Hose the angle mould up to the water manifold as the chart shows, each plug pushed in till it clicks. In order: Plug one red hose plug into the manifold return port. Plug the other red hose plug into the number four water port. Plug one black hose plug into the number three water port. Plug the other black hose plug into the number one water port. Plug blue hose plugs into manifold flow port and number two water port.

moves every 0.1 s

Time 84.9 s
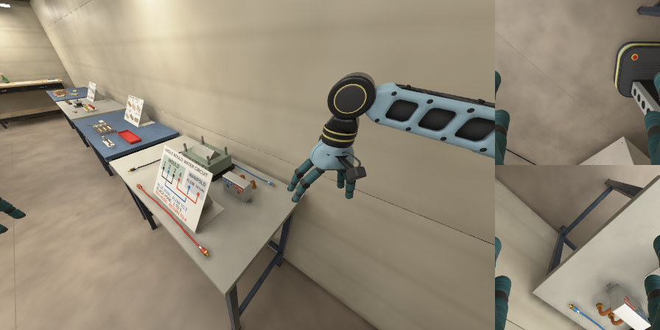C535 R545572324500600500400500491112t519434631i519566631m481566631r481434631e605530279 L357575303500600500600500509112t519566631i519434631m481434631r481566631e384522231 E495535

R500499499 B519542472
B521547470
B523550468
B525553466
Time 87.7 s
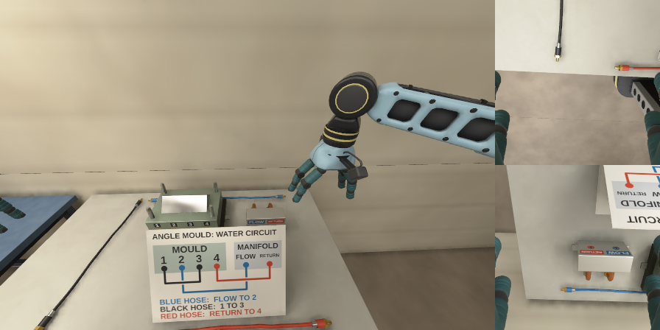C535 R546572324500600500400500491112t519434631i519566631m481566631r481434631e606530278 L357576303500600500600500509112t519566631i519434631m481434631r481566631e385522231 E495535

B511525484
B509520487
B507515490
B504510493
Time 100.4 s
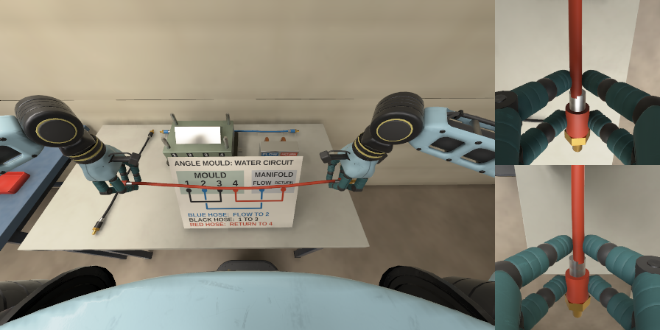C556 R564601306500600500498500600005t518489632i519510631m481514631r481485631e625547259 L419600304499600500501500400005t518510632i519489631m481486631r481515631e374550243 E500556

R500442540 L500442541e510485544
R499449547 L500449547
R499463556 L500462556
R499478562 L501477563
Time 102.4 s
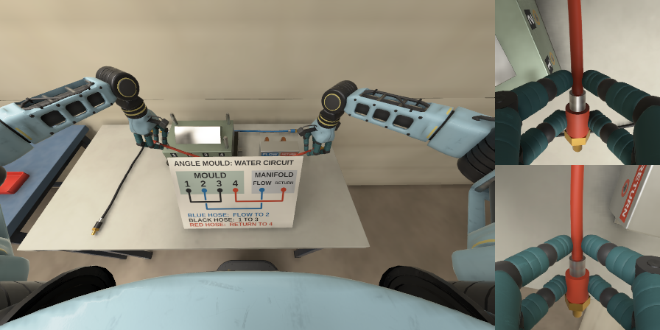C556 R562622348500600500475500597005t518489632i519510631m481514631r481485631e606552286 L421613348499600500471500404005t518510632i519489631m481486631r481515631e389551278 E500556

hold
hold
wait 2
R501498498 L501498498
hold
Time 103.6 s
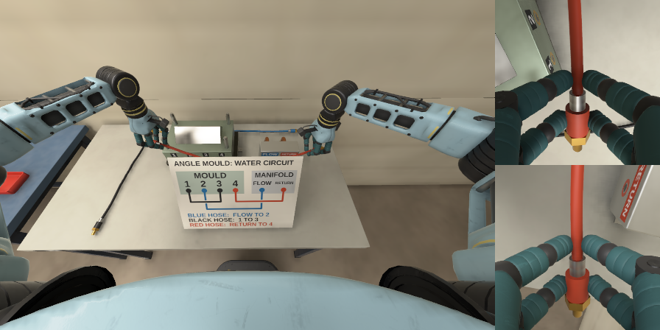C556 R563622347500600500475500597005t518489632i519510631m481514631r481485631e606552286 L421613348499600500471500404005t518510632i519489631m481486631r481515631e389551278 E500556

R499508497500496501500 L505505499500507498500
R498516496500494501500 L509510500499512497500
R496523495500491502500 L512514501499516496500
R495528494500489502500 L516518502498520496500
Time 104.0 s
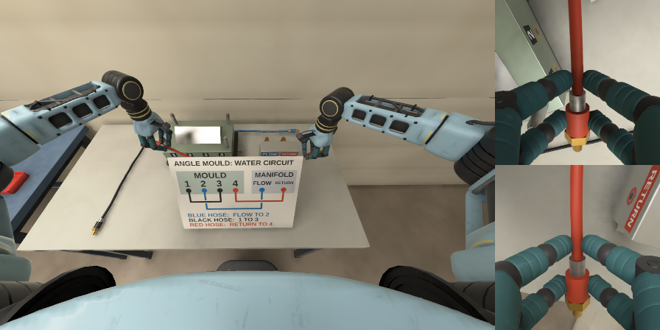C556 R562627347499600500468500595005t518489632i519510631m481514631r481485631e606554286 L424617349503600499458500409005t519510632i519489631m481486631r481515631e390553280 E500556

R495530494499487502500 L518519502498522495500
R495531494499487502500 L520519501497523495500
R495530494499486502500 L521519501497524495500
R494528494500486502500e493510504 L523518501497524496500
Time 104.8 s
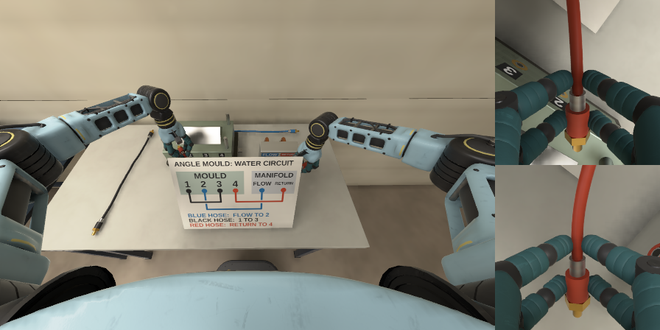C556 R558645344496600496442500581005t519489632i519510631m481514631r481485631e602562288 L438629350508599488419500441005t519510632i519489631m481486631r481515631e400559288 E500556

R494514496499484502500 L534513499497524498500
R493511496499483502500 L537512498497524498500e530505518
R492509497500481501500 L540512496498524499500
R491508497500479501500 L540512495499522499500
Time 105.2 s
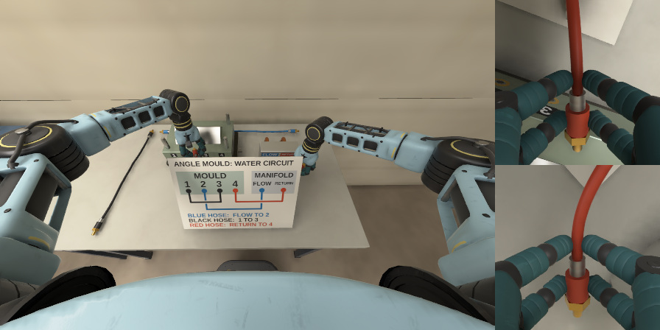C556 R555650343495600494425500566005t519489632i519510631m481514631r481485631e600564288 L451634350506598482405500469005t519510632i519489631m481486631r481515631e409561294 E500556

R489506497500477501500 L539513494500520500500
R489505497499476500500 L536515492501517500500
R489503497500476500500e488501508 L532516490501514500500
R488503498500476500500 L528516490503511500500
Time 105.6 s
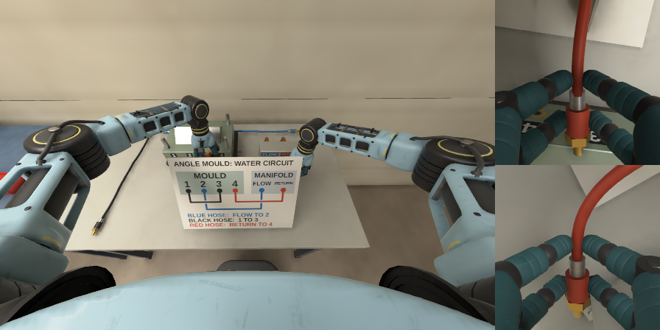C556 R552652342496600492412500547005t519489632i519510631m481514631r481485631e597566290 L461638348503598482401500486005t519510632i519489631m481486630r481515631e416564297 E500556

R488502498501476500500 L525519489503508500500
R489501500501476500500 L521521490504507500500i500542467m500530477r500469476
R491501500501477500500 L518522490506506500500
R492501501502478499500 L513523491507505500500
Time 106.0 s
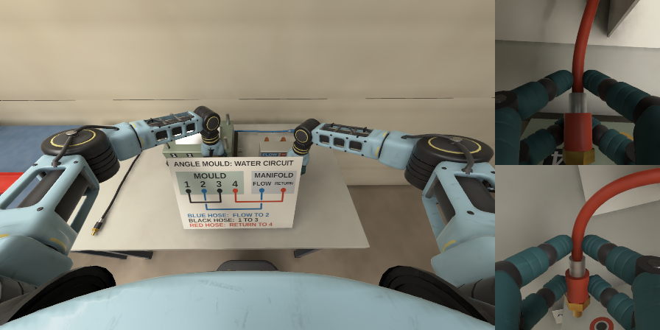C557 R549653342498600492402499521005t519489632i519510631m481514631r481485631e594566292 L469645345501599486400500495005t519510632i519489631m481496626r481504627e420567297 E500556

R493501501502480499500 L510524492508504500500
R495501501503484500500 L506521494507503500500
R496501501502488500500 L504516496505502500500
L501510497503501500500
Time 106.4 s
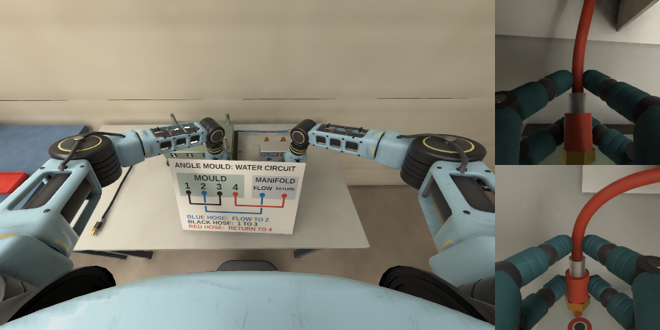C556 R547653344500600494400500500005t519489632i519510631m481514631r481485631e593566293 L472653343500600494400500499005t519510632i519489631m481496626r481504627e420570297 E500556

hold
L500501499501500499500
hold
L500499499
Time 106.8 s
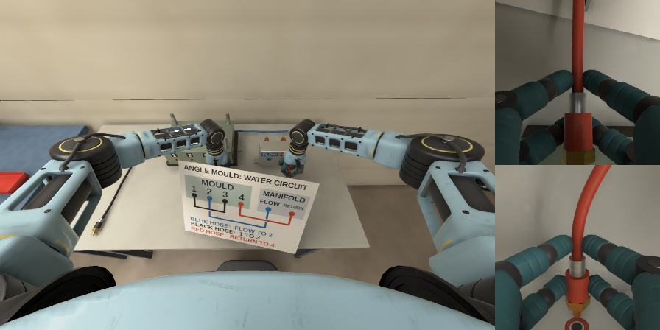C556 R547653344500600495400500499005t519489632i519510631m481514631r481485631e592566293 L472653343501600495400501499005t519510632i519489631m481496626r481504627e420571297 E500556

hold
hold
R500499499
L499499499
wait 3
R500499503501499500500
R501498508502499500500
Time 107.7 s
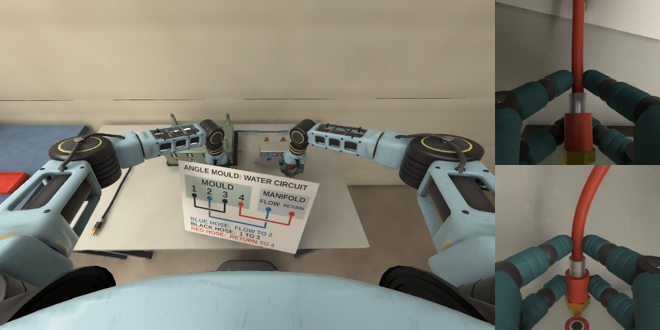C556 R547653344500600495400500499005t519489632i519510631m481514631r481485631e592566293 L472653344501600495400501499005t519510632i519489631m481496626r481504627e420571297 E500556

R501498511
R500498511502500500500
R499499510
R499499510
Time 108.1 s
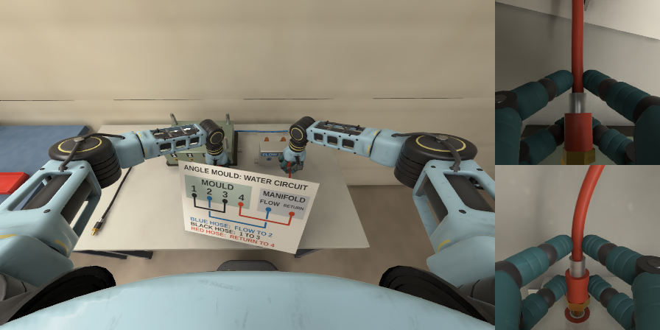C556 R547653348500600496400500498005t519489632i519510631m481514631r481485631e590567294 L472653343501600495400501499005t519510632i519489631m481496626r481504627e420571297 E500556

R500499510
R500499512
R500499513
R500499513
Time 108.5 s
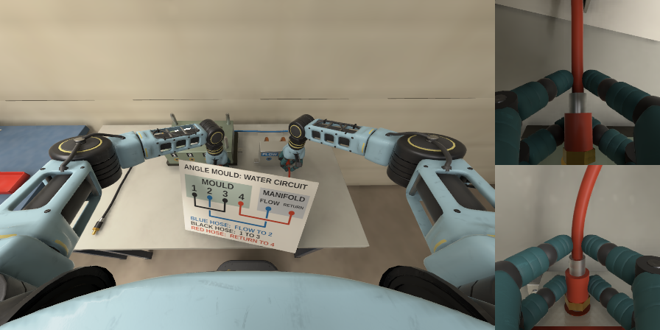C556 R547653352500600496400500498005t519489632i519510631m481514631r481485631e587568296 L472653344501600495400501499005t519510632i519489631m481496626r481504627e420571298 E500556

R500499512
L499501501
hold
hold
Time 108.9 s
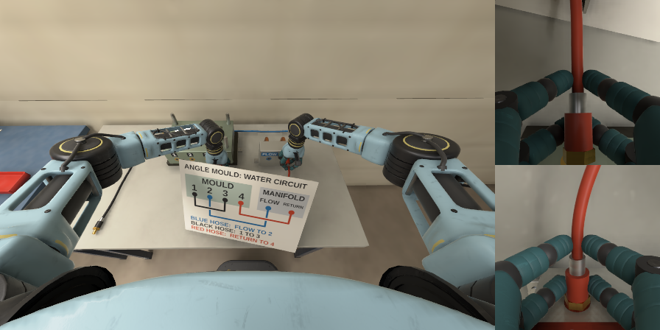C556 R547653353500600496400500498005t519489632i519510631m481514631r481485631e586568297 L472653345501600495400501499005t519510632i519489631m481496626r481504627e420571298 E500556

hold
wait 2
R500498501e502495501
R500498496
R500499496
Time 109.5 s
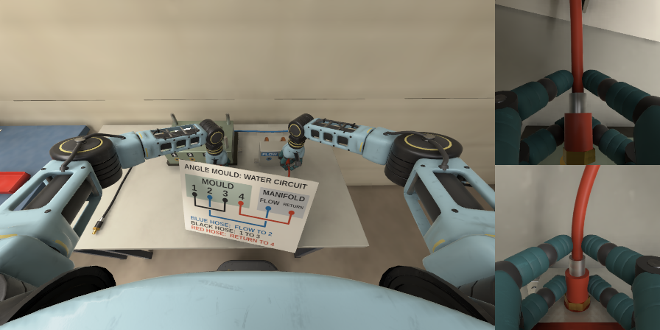C556 R547653352500600497400500498005t519489632i519510631m481514631r481485631e587568297 L471653344501600495400501499005t519510632i519489631m481496626r481504627e420571298 E500556

R500499496
hold
hold
hold
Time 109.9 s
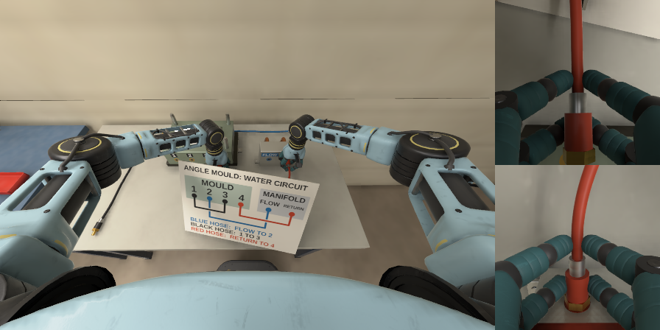C557 R547653351500600497400500498005t519489632i519510631m481514631r481485631e588567295 L471654343501600495400501499005t519510632i519489631m481496626r481504627e419571296 E500556

hold
L501499498e505491505
Le509480509
Le513470512
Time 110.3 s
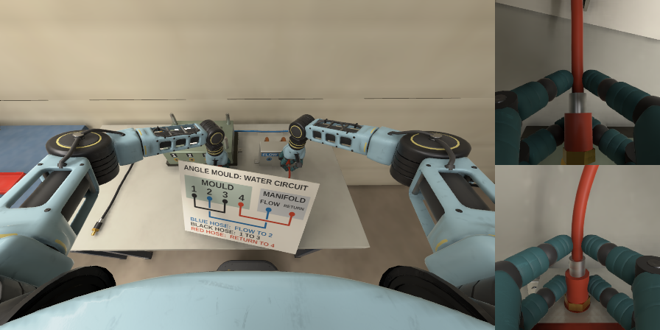C557 R547653351500600497400500498005t519489632i519510631m481514631r481485631e588567295 L472654343501600495400501500005t519510632i519489631m481496626r481504627e420568297 E500556

Le517466513
Le520466512
Le522467510
Le524469508
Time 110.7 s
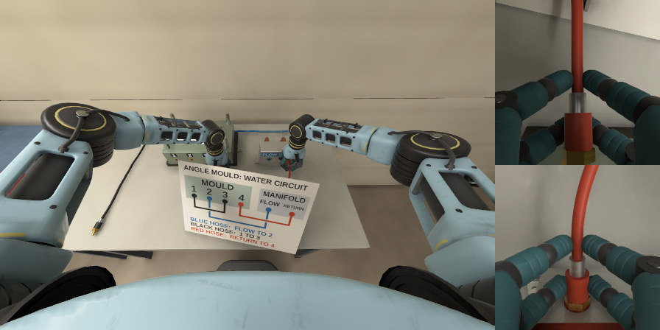C557 R547653351500600497400500498005t519489632i519510631m481514631r481485631e588566295 L472654343501600495400501500005t519510632i519489631m481496626r481504627e425556301 E500556

Re498501500 Le526473506
hold
hold
hold
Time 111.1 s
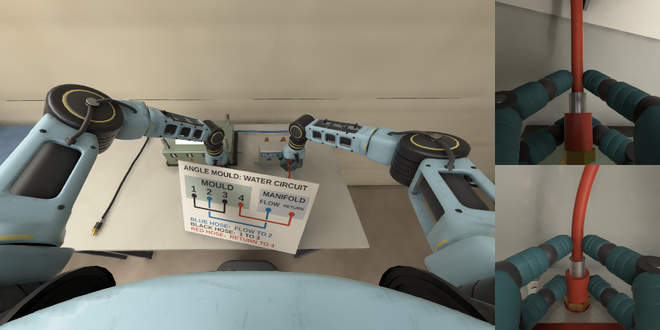C557 R547653351500600497400500498005t519489632i519510631m481514631r481485631e588567295 L472654343501600495400501499005t519510632i519489631m481496626r481504627e431549302 E500556

L499499498
hold
hold
Rt500529481i500460469m500461473r500540472 L504500497500501501500
R500499498t500515491i500477485m500476487r500524487 L509501496
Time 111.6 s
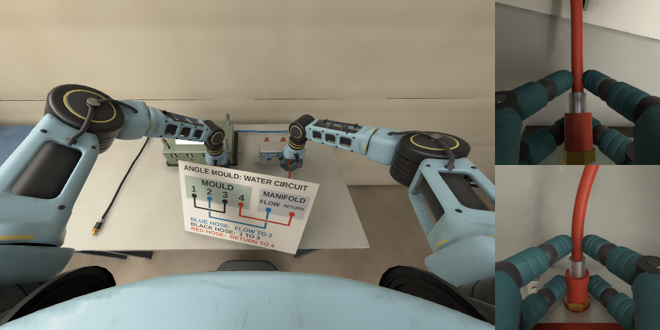C557 R547653351500600497400500498005t519489632i519510631m481514631r481485631e588567295 L472654343500600494400500500005t519510632i519489631m481496626r481504627e432549302 E500556

R500498498t500495498i500502497m500500498r500501498 L517504495500503501500e511512501
R500497498t500486500i500515500m500511500r500490500 L522506495501504501500t500469480i500542468m500529478e511518501
Rt500484500i500517500m500512500r500489500 L524510494501504500500t500478487i500532479m500520487r500479486e511523501
R500495498i500516501m500512501r500489500 L522513495501504500500t500496496i500510494m500500499r500499499e512524500
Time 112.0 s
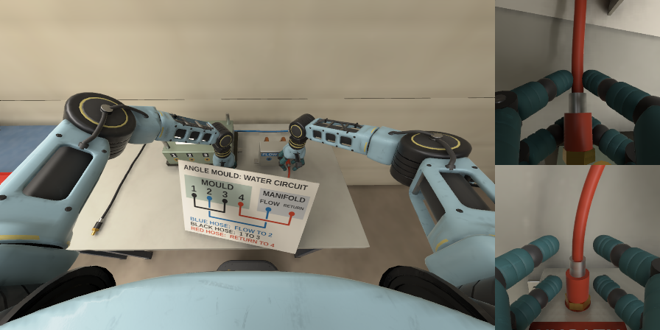C556 R547653351500600497400500498025t519479631i519520631m481521630r481479631e588567295 L478655342499600495400499504005t519510632i519489631m481496626r481505627e435553303 E500556

R500491497t500496500i500507500m500506500r500495500 L517516496t500509499i500492499m500485504r500515503e511524499
R500484495500501500500i500501500m500501500r500499500 L511516497t500511500i500488501m500483505r500516504e508522498
R502474492500504500500m500499500 L506516497502501499500t500511501i500487501e504519498
R505465489500507500500 L502514497503501499500i500492501m500490502e500515498
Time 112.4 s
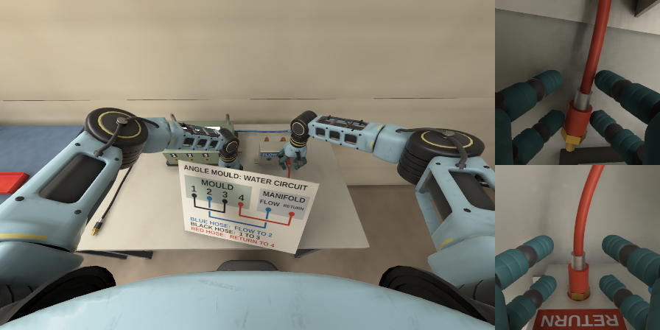C557 R547647349500600497400500501036t519475631i519526631m481526631r481474631e590564294 L483662341499600495400499506026t519522631i519479631m481481631r481519631e437560302 E500556

R509463487501513500500 L500513498504500499500t500501500i500498500m500496500e499512498
R512465487501517500500 L499511498504500500500m500499500e498512498
R514469489501520500500 L500508499e498510497
R514472490500521500500 L500506499502500500500t500499500e499510498
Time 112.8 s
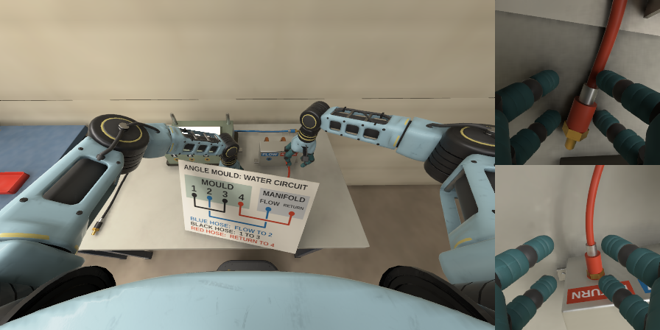C556 R551636346499600499402499519035t519475631i519526631m481526631r481474631e598558291 L483665342499600499400499506027t519521631i519478631m481478631r481521631e437563302 E500556

R513475491500520499500 Le499506498
R512478492500518499500
R509483494500514499500
R507488496500510500500 L499502499
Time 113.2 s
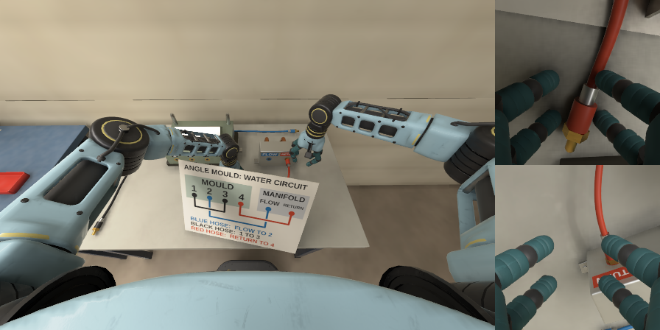C556 R555629344500600500407500538035t519475631i519526631m481526631r481474631e603555288 L483665342499600499400499506027t519521631i519478631m481479631r481521631e436565302 E500556

R503493497500506500500
hold
R500498499
Lt499501501
hold
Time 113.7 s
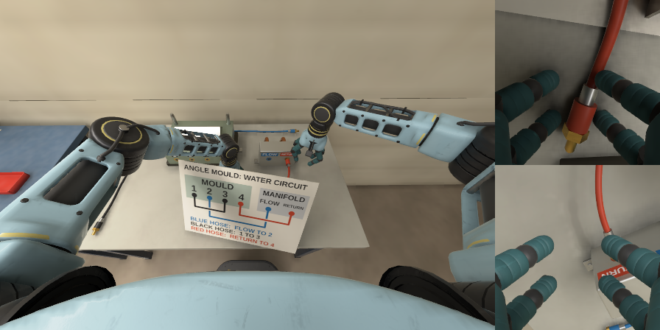C556 R556628344500600500409500541035t519475631i519526631m481526631r481474631e604554287 L483665342499600499400499506026t518521631i519478631m481479631r481521631e436565302 E500556

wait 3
R499500500 Lt500501501
R498500500
hold
R499500500
Lt500502501
hold
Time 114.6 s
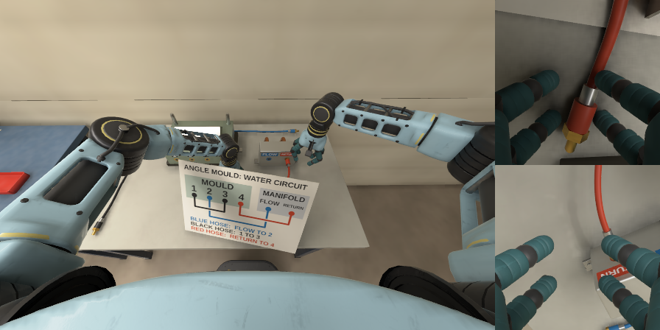C556 R556628344500600500409500541035t519475631i519526631m481526631r481474631e604555287 L483665342499600499400499506026t519521631i519478631m481479631r481521631e436565302 E500556

hold
L499501499501503500500
L497500499501506500500t499502501
L495500499500513500500
L493501499499518500500
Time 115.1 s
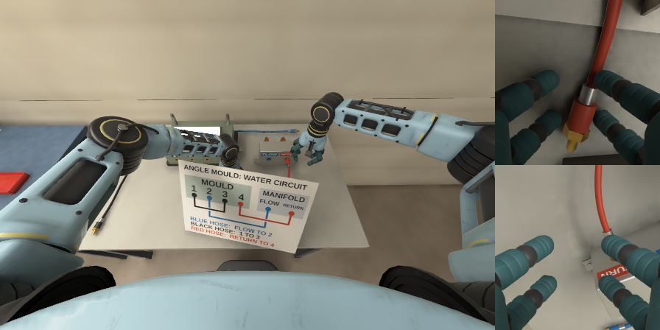C556 R556628344500600500409500541035t519475631i519526631m481526631r481474631e604555287 L482665342499600500401499512026t518520631i519478631m481479631r481521631e436564302 E500556

L493503499499522501500
L493503498499521501500t500503501
L495502498500516501500t501500500
Lt501499499
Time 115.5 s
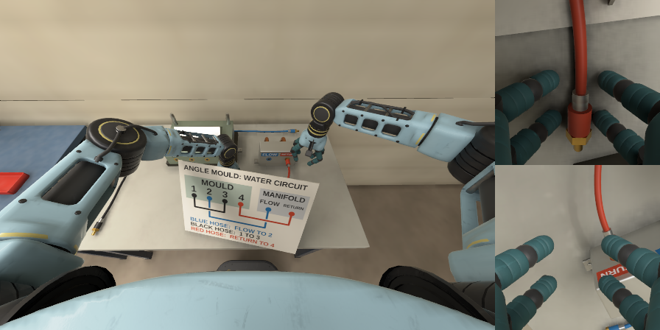C556 R556628344500600500409500541035t519475631i519526631m481526631r481474631e604554287 L480666341498600499406498534029t518523632i519478631m481479631r481521631e435565301 E500556

hold
Lt500499499
hold
hold
L499500499500500499500t500495500i500505500m500505500r500494500
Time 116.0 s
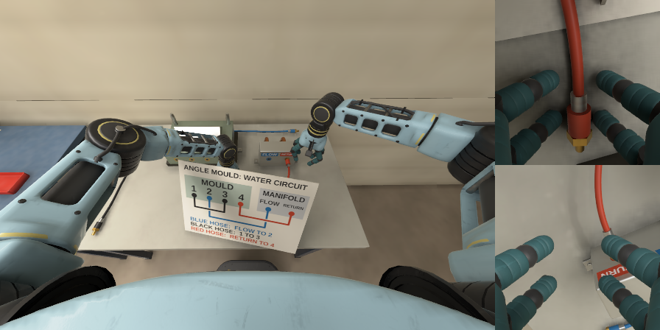C556 R556628344500600500409500541035t519475631i519526631m481526631r481474631e604555287 L480666341498600499407498537027t519521631i519479631m481479631r481521631e434565302 E500556

L498499499499499498500
Lr500494500
Lt500495500i500505500m500505500r500494499
L499500499500500500500t500495500i500505500m500501500r500499499
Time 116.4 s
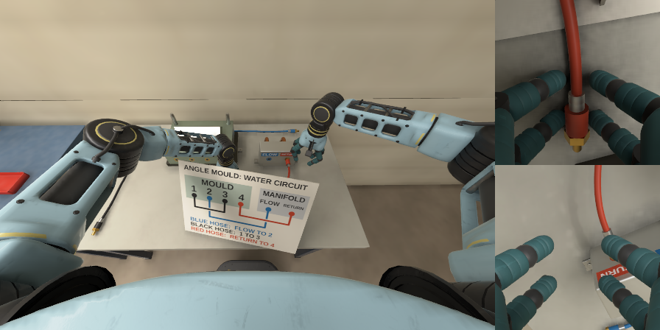C556 R556628344500600500409500541035t519475631i519526631m481526631r481474631e604555287 L480666341499600498407500536015t519515631i519484631m481483631r481516632e434565301 E500556

Lt500495500m500500499
Lt500495500i500505500m500500499
Lt500495500i500505500r500499500
Lt500495500
